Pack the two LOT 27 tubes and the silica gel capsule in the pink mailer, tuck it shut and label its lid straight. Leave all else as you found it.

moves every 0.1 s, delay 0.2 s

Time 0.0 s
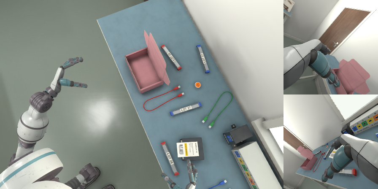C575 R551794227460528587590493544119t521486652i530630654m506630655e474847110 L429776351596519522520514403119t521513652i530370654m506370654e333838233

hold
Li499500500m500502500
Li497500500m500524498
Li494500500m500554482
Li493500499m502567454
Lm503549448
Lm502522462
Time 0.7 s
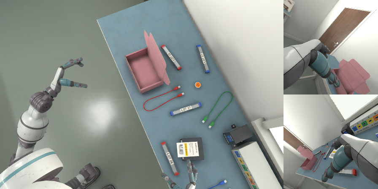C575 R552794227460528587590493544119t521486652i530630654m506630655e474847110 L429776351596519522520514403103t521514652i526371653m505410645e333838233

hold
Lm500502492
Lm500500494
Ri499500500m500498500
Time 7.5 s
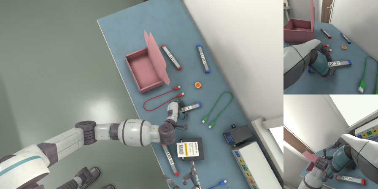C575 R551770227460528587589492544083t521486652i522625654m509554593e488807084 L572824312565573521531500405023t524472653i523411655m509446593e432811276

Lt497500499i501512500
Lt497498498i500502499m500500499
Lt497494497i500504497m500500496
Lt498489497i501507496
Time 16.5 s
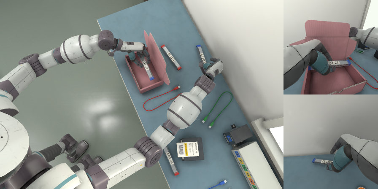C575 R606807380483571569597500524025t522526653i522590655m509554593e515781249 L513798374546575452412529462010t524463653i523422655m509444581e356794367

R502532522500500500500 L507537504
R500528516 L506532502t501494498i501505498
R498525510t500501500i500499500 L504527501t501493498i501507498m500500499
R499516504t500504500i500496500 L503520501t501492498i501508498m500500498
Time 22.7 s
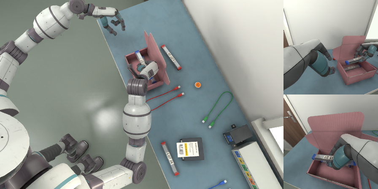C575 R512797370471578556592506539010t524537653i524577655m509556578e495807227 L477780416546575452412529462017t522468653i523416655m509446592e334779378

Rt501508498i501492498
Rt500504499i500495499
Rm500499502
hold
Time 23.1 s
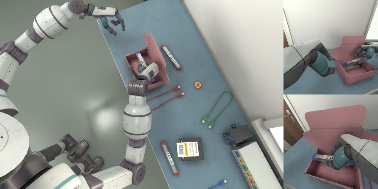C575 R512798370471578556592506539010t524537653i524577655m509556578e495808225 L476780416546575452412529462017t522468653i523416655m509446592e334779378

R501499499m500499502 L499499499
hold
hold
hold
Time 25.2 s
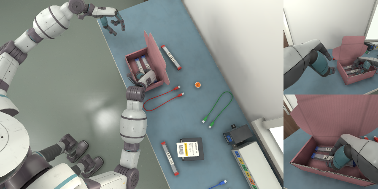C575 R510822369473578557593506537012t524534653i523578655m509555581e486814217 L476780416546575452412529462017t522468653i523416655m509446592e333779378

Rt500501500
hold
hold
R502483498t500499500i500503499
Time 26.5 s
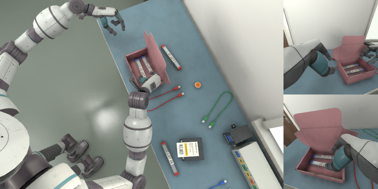C575 R516798351475577559594505534028t522525653i522592655m509554591e495809208 L476780416546575452412529462017t522468653i523416655m509446592e333779378

R524509442502506500500
R539510454502506499500e497487449
R553509476502506499500e506487473
R562507496502506499500e513490498 L501501501
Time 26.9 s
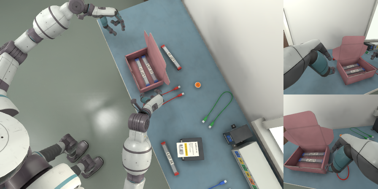C575 R521800326480575563596504527035t521520653i522596655m509554592e491809181 L476780416546575452412529462017t522468653i523416655m509446592e333779378

R565507511502506500500e516495517
R564506517501506499500e517496525
R563505519501506499500e517496529
R563504519502506499500e517495531
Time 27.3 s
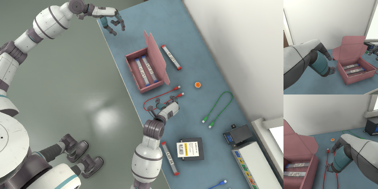C575 R544803321485574566598502519035t521520653i522596655m509554592e495804176 L476780416546575452412529462017t522468653i523416655m509446592e333779378

R564505519502506499500
R564505519502506498500
R564504519502506498500
R559505518502505499500
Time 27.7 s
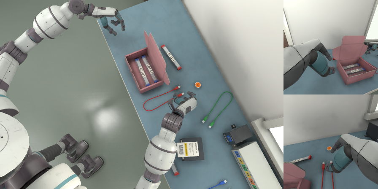C575 R570805329490572568599502512035t521520653i522596655m509554592e502802188 L476780416546575452412529462017t522468653i523416655m509446592e334779378

R539502512501504499500e512492523
hold
R501500501
hold
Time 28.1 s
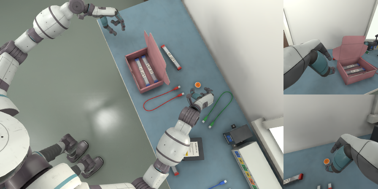C575 R593806335495571570600501506035t521520653i522596655m509554592e509798200 L476780416546575452412529462017t522468653i523416655m509446592e333779378

hold
hold
hold
R500501501
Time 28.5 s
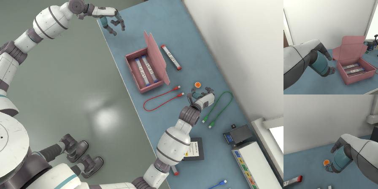C575 R593806335496571571600500505035t521520653i522596655m509554592e509798201 L476780416546575452412529462017t522468653i523416655m509446592e334779378

hold
hold
hold
R502513511
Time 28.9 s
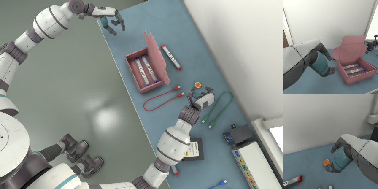C575 R593806336496571570600500505035t521520653i522596655m509554592e509799201 L476780416546575452412529462017t522468653i523416655m509446592e334779378

R504526521
R504534526
R504531522
R502530516
R501527510t500504500i500498500
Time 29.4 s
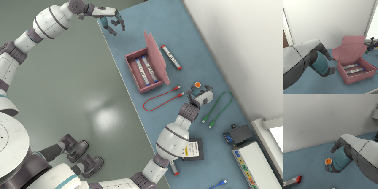C575 R594814342496571570600500506035t521520653i522596655m509554592e507800207 L476780416546575452412529462017t522468653i523416655m509446592e333779378

R500517505t500507500i500494500
R500507502t500510500i500491500
Rt500512500i501489500
Rt499512500i501487500
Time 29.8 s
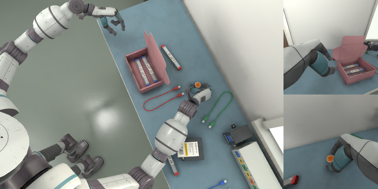C575 R595824347496571571600500505032t522523654i522594655m509554592e505802213 L476780416546575452412529462017t522468653i523416655m509446592e334779378

Rt498507500i501491500
Rt498504499i501493499m500500499
Rt498508497i501490497m500500496
Rt499511496i502487496
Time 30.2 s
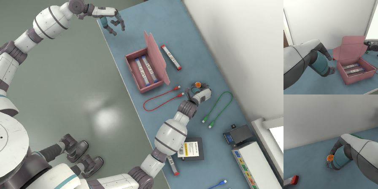C575 R595824347497570571600499505017t524532654i523585656m509554592e505802213 L476780416546575452412529462017t522468653i523416655m509446592e334779378

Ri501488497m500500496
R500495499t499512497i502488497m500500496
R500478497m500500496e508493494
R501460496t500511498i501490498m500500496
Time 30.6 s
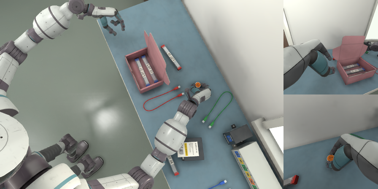C575 R595824347497570571600500505016t524532653i523583655m509555589e505802213 L476780416546575452412529462017t522468653i523416655m509446592e334779378

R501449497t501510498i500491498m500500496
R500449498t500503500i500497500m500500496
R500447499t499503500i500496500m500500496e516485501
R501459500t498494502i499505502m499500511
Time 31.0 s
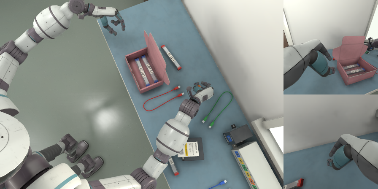C575 R595811346497571571600500505001t523542651i524573653m509555583e508799211 L477780416546575452412529462017t522468653i523416655m509446592e334779378

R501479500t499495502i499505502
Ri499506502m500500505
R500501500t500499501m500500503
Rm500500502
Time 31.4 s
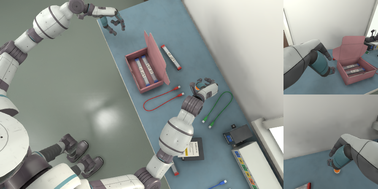C575 R595795346497571570600500505005t521539652i524576654m508554590e513795212 L476780416546575452412529462017t522468653i523416655m509446592e334779378

R500503496t500499500i500502500m500500503
R499513482t500495500i499505500
R498522468t500492500i499508500
R498527460t500489500i499510500
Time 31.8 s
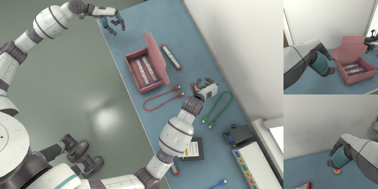C575 R595796346496571570600500505008t521538653i523578655m508554593e513795211 L476780416546575452412529462017t522468653i523416655m509446592e334779378

R498523465t500489500i499511499
R499515479t500489500i499511499
hold
hold
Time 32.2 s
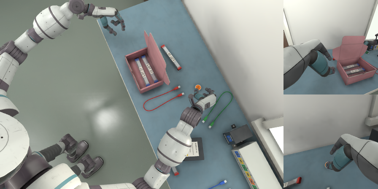C575 R594805332497571570600500505024t521527653i522589655m509554593e509798198 L476780416546575452412529462017t522468653i523416655m509446592e334779378

hold
R501513512
R502526523 L500500499
R501534528
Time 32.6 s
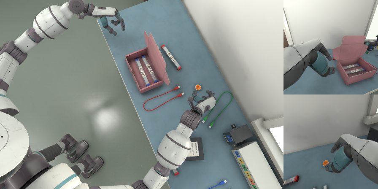C575 R594806331496571571600500505035t521520653i522596654m509554593e508799196 L476780416546575452412529462017t522468653i523416655m509446592e333779378

R502532525e495505522
R501530518
R500527511t500504500i500499500
R499517505t500507500i500495500
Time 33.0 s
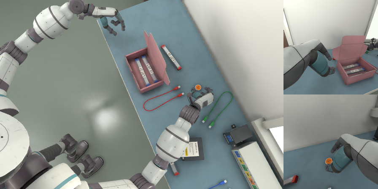C575 R595817340496571570600500505035t521520653i522596654m509554593e506801205 L476780416546575452412529462017t522468653i523416655m509446592e333779378

R499511502t500510500i500492501
Rt500511500i501490501
Rt500511500i501489500
Rt499510500
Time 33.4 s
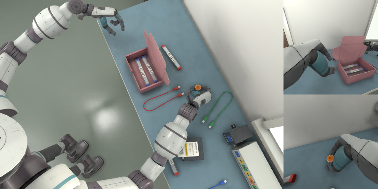C575 R595823343497571571600499505027t521526653i522592655m509554593e504802209 L476780416546575452413530462017t522468653i523416655m509446592e333779378

Rt498504499i501492499
Ri501495499
Rt499507497i502490498m500500497
Rt499512497i502487497m500499496
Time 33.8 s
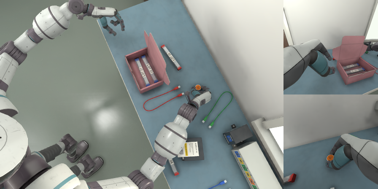C575 R595824343496571571600500505016t523533654i522585655m509554593e504802209 L476780416546575452412529462017t522468653i523416655m509446592e333779378

R501495499
R501478498t499513497m500500496
R503460497t500511498i501490498m500500496
R502451497t501509498i500491498m500500496e515487496
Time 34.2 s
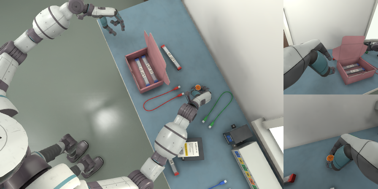C575 R595824343496571571600500505016t522533653i523583655m509553589e504802209 L476780416546575452412529462017t522468653i523416655m509446592e333779378

R500448497t502506499i500495499m500500496e516485497
R499446498m500500496e516485500
R500456500m500501497e513488502
R501478500
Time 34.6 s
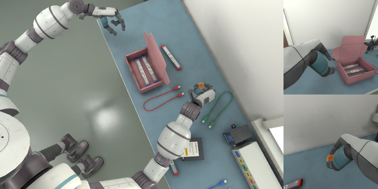C575 R595806342497571570600500505016t522532653i523583655m509554584e509798207 L477780416546575452412529462017t522468653i523416655m509446592e334779378

Rt501507499i501493499m500501499
Rt501506499i501494499
hold
hold
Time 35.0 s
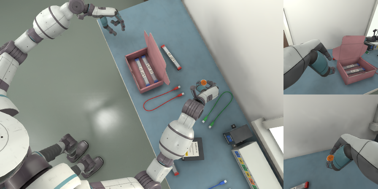C575 R595795341497571570600500505017t522532653i523584655m509555581e513795208 L476780416546575452412529462017t522468653i523416655m509446592e333779378

hold
R499501500
hold
R499500500
hold
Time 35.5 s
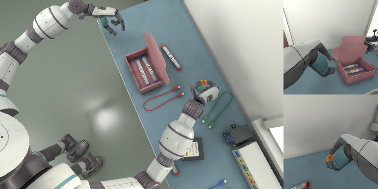C575 R595795341496571570600500505017t523532653i523584655m509555581e513795208 L476780416546575452412529462017t522468653i523416655m509446592e333779378

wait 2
B499501499
B496505494
B492510488
B487516481
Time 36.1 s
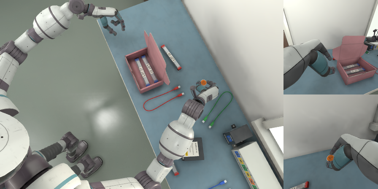C575 R595795341496571570600500505017t523532653i523584655m509555581e513795208 L476780416546575452412529462017t522468653i523416655m509446592e333779378

B483522475
B480527469
B477532465
B474535461
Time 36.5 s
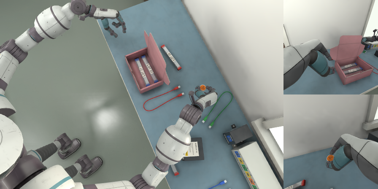C575 R593795332500571571600500501017t523532653i523584655m509555581e504795202 L478780412544575450411529466017t522468653i523416655m509446592e333779381

B472538457
B471539455
B471541454
B470541454
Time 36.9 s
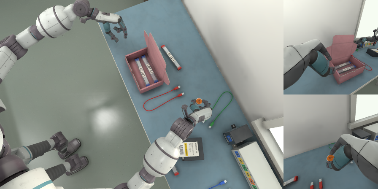C575 R585795312507571570599500490017t523532653i523584655m509555581e483795192 L480780404538575446408529476017t522468653i523416655m509446592e332779388

B471540454
B472538456
B474536459
B476533463
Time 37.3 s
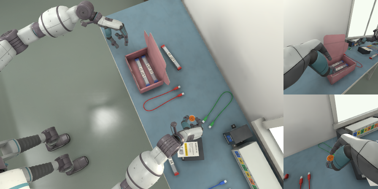C575 R574795288516571569597500477017t523532653i523584655m509555581e457795183 L481780393531575441405529488017t522468653i523416655m509446592e333779396

B479528468
B482524473
B486518479
B490513485
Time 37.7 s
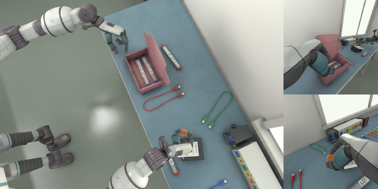C575 R562794270524571567594500467017t523532653i523584655m509555581e435795178 L480780385524575438404529498017t522468653i523416655m509446592e334779403

B494507492
hold
hold
hold
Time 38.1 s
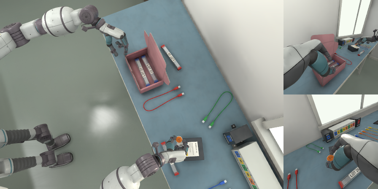C575 R556794263527571565593500463017t523532653i523584655m509555581e425795177 L480780381522575437404529502017t522468653i523416655m509446592e335779406

R490500522500495500500 L507497507507509495500t500504500i500496500
R480499544499490500500 L513493514515518490500
R474500559499488500500t502507499 L518490519519524487500
R475501558499488500500e506501519 L518492519519524487500
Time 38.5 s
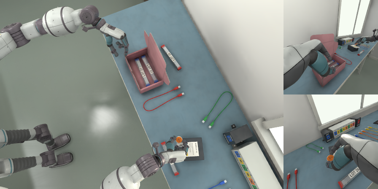C575 R555795265525571566593500464017t523532653i523584655m509555581e425795177 L481780381521576439405531506018t522469653i523415655m509446592e336779406

R475501558499487500500t501506499i500494499e507500520 L517492518519524487500
R477499557499487500500e509498522 L516491517519524487500
R477500558499487501500t501508498i501492498e509498525 L516490517520523487500
R478501559500487501500t501509498i501491498m500501499e509498527 L516492518520523487500
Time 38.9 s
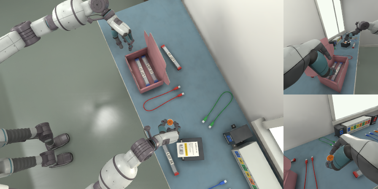C575 R544795289514572568598499481017t524532654i523584655m509555581e427796185 L488777389519587454421541545023t521472653i523412655m509446592e353772405

R479501559500487500500t501510498i501490498m500501498e509497529 L516492519520523487500
R480503559499487500500t501511497i501489497e509496531 L516492518519524488500
R480502559499487500500t501513497i501488497e510494533 L515491517520524488500
R480502560500487500500m500500499e510493535 L515492517520524487500
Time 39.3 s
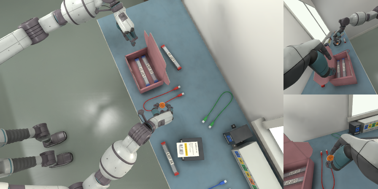C575 R535795312502573569600500498017t524533653i523584655m509556580e431795197 L494774397524593471449537577023t521472653i523412655m509446592e368762403

R480502559500488500500e509492536 L515493518520523487500
R480502560499488500500e509491538 L515493518519523487500
R480502560499488500500e508489540 L514493519520523487500
R480502560499487500500e507487541 L514493519520523487500
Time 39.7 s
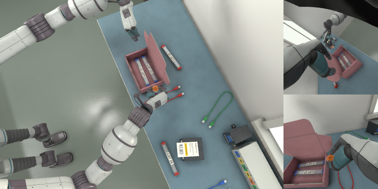C575 R527796336490574567599500516017t524533653i523583655m509556579e435792211 L501771404534593486483520597023t521472653i523412655m509446592e381749401

R481501560500488500500e506485543 L515492519520523487500
R481502556500489500500 L514493517518522488500
R487502536500493500500 L509496511512514493500
R496500514 L503499505506506497500
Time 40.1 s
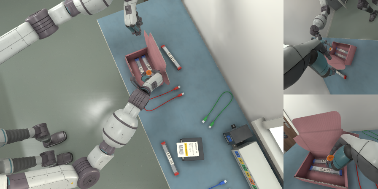C575 R518797361478575563594500533017t524533653i523583655m509556579e438787227 L507768413549587497517494598023t521472653i523412655m509446592e389738399

hold
Rt501509498i501492498
R500499499500500500500t500506499i500495499
Rm500500502
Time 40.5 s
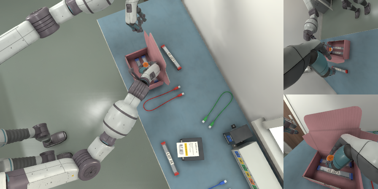C575 R515798370474575561592500539017t524533653i523583655m509556579e439785235 L510767415555584500529482594023t521472653i523412655m509446592e392734398

hold
Rm500499502 L500501501
hold
hold
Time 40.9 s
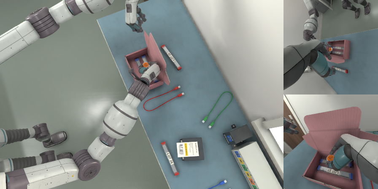C575 R515798370474575561592500539017t523532653i523584655m509556580e439785235 L510767415555584500528482594023t521472653i523412655m509446592e392734398

hold
hold
R501516501
R501531501
R501539501i501494499m500500501
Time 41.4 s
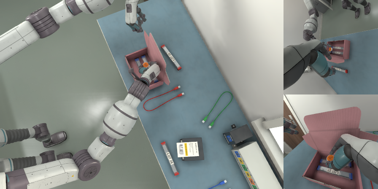C575 R515798370474575561592500539017t523532653i523584655m509555581e439785234 L510767416555584500528482594023t521472653i523412655m509446592e392734398

R502534501t501506499
R501529500
R500526499
R499520500
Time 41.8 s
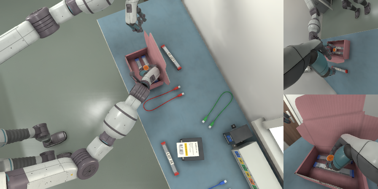C575 R516812370474575561592500539017t523532653i523584655m509555582e436788236 L510767416555584500528482594023t521472653i523412655m509446592e392734398

R500515500t500504499i500496499
Rt500501500i500499500
Rt500499500i500501500
hold
